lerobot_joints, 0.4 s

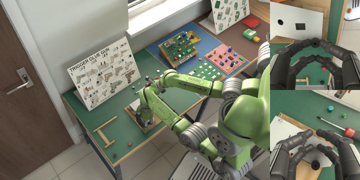R joints -16 -24 67 46 17 -67 111, 574 -58 819, 52 13 -85, 25 -97 1, 6, tips 18 -11 147, 18 10 146, -18 11 147, -18 -11 147. L joints -15 -23 83 27 29 -106 32, 473 113 811, 2 7 -100, -96 28 0, 14, tips 19 15 146, 18 -15 147, -18 -5 143, -18 7 143. Torso joints 736. Base. Camera 122 643 2009, 36 -46 -81, -80 -61 0
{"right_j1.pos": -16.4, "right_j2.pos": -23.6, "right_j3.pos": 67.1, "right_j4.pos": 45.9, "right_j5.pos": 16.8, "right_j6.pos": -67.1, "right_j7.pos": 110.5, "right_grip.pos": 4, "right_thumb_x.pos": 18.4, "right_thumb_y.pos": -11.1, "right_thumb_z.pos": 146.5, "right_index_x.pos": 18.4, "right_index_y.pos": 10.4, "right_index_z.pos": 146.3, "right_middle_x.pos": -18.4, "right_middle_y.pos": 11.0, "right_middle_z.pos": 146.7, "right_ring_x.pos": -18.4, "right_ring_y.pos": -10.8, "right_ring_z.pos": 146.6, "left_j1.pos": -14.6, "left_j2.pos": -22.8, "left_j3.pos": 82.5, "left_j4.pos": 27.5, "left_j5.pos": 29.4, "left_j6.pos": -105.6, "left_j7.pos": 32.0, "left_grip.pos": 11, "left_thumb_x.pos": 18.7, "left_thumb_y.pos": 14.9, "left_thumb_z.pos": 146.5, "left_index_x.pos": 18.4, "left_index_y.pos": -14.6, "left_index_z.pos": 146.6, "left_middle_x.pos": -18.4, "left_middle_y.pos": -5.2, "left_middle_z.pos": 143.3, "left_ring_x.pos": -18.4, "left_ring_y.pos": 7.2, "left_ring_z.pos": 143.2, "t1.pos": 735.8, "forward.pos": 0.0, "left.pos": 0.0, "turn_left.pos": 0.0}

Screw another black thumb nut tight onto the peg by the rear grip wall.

{"right_j1.pos": -16.4, "right_j2.pos": -23.4, "right_j3.pos": 66.5, "right_j4.pos": 45.5, "right_j5.pos": 16.6, "right_j6.pos": -66.5, "right_j7.pos": 110.4, "right_grip.pos": 4, "right_thumb_x.pos": 18.4, "right_thumb_y.pos": -10.8, "right_thumb_z.pos": 147.0, "right_index_x.pos": 18.4, "right_index_y.pos": 10.8, "right_index_z.pos": 146.4, "right_middle_x.pos": -18.4, "right_middle_y.pos": 10.3, "right_middle_z.pos": 146.9, "right_ring_x.pos": -18.4, "right_ring_y.pos": -14.9, "right_ring_z.pos": 147.9, "left_j1.pos": -14.6, "left_j2.pos": -21.8, "left_j3.pos": 77.0, "left_j4.pos": 34.7, "left_j5.pos": 30.8, "left_j6.pos": -104.9, "left_j7.pos": -24.0, "left_grip.pos": 0, "left_thumb_x.pos": 18.6, "left_thumb_y.pos": 5.3, "left_thumb_z.pos": 142.7, "left_index_x.pos": 18.4, "left_index_y.pos": 0.4, "left_index_z.pos": 140.6, "left_middle_x.pos": -18.4, "left_middle_y.pos": 0.0, "left_middle_z.pos": 141.3, "left_ring_x.pos": -18.4, "left_ring_y.pos": 2.6, "left_ring_z.pos": 141.3, "t1.pos": 735.5, "forward.pos": 0.1, "left.pos": 0.0, "turn_left.pos": 0.0}
